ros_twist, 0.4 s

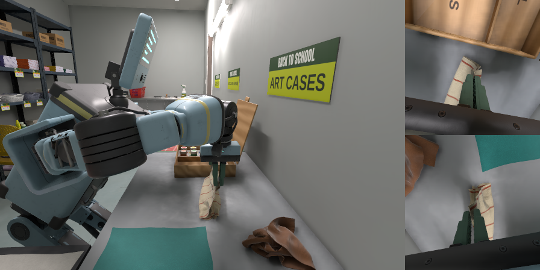R 529 -205 115, 0 6 -100, -100 -10 -1, 7. L 513 9 95, 1 -3 -100, 99 10 0, 2. Base. Camera 495 -791 398, -3 97 -23, 100 3 2

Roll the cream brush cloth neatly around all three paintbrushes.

right_twist: {linear: {x: -0.060, y: -0.006, z: 0.019}, angular: {x: 0.00, y: 0.00, z: 0.00}}
right_gripper: {position: 0.007}
left_twist: {linear: {x: -0.046, y: -0.007, z: 0.012}, angular: {x: 0.00, y: 0.00, z: 0.00}}
left_gripper: {position: 0.000}
cmd_vel: {linear: {x: 0.000, y: 0.000}, angular: {z: 0.000}}
